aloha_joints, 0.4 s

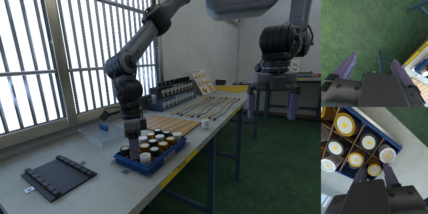R joints 49 22 -65 17 -55 -16 -43, 529 -380 50, 0 1 -100, 91 42 1, 44. L joints 12 -6 -25 81 -5 -95 30, 463 33 170, 0 0 -100, 0 -100 0, 94. Torso joints 677. Base. Camera 1025 -135 332, -93 -27 -24, -27 96 -6
[0.215, -0.110, -0.435, 1.419, -0.084, -1.660, 0.531, 1.00, 0.861, 0.378, -1.130, 0.303, -0.962, -0.279, -0.751, 0.47, 0.677, 0.000, 0.000, 0.000]

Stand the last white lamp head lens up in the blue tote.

[0.214, -0.109, -0.434, 1.421, -0.084, -1.661, 0.531, 1.00, 0.820, 0.505, -1.113, 0.590, -1.036, -0.357, -0.603, 0.58, 0.677, 0.000, 0.000, 0.000]
